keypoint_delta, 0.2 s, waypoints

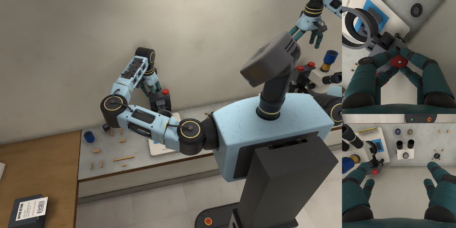R 485 584 883, 0 100 0, -98 0 -19, 101, tips 18 -59 131, 19 59 131, -19 59 131, -19 -59 131. L -156 803 892, -1 100 5, -76 -4 65, 1, tips 20 8 130, 19 -9 130, -19 -7 130, -19 9 131. Base. Camera 1875, -6 73 68, 100 8 0

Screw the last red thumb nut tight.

R500500500501500499501500499t500499500i500500500m500500500r500500501 L500498500511501511490501488t499502500i500500500m500498501r500500499 B500500500
